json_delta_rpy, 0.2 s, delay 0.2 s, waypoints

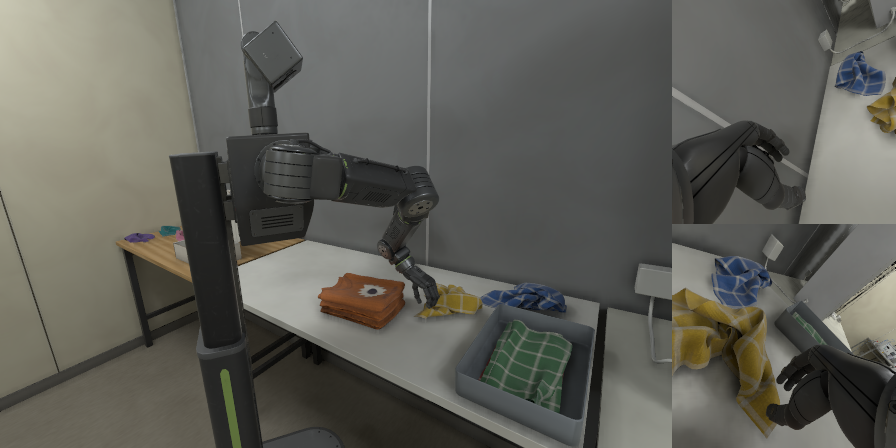R 483 -16 48, 4 -6 -100, 58 -81 7, 26, tips 12 20 104, 18 59 106, 3 59 106, -11 59 102, -23 61 92. L 589 301 213, 8 -2 -100, -97 21 -9, 42, tips 13 -12 105, 18 -66 105, 4 -67 105, -11 -66 102, -23 -68 92. Base. Camera -24 -801 547, 28 93 -25, 95 -30 -6

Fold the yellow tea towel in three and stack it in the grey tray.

{"right": {"position": {"x": 0.0, "y": 0.0, "z": -20.0}, "thumb": {"thumb_x": -0.2, "thumb_y": -0.2, "thumb_z": 0.4}, "index": {"index_x": -0.1, "index_y": -0.6, "index_z": 0.1}, "middle": {"middle_x": 0.0, "middle_y": 0.2, "middle_z": 0.1}, "ring": {"ring_x": 0.0, "ring_y": 0.7, "ring_z": 0.0}, "little": {"little_x": 0.0, "little_y": 0.5, "little_z": 0.0}}, "left": {"position": {"x": 0.6, "y": -0.5, "z": 0.3}, "rotation": {"roll": 0.1, "pitch": 0.0, "yaw": 0.3}, "thumb": {"thumb_x": 0.1, "thumb_y": 0.3, "thumb_z": -0.6}, "index": {"index_x": 0.0, "index_y": -0.5, "index_z": -0.1}, "middle": {"middle_x": -0.4, "middle_y": 0.3, "middle_z": -0.7}, "ring": {"ring_x": 0.4, "ring_y": -0.6, "ring_z": -0.4}, "little": {"little_x": 0.1, "little_y": -0.2, "little_z": 0.0}}, "base": {"forward": 0.1, "left": 0.3, "turn_left": 0.0}}
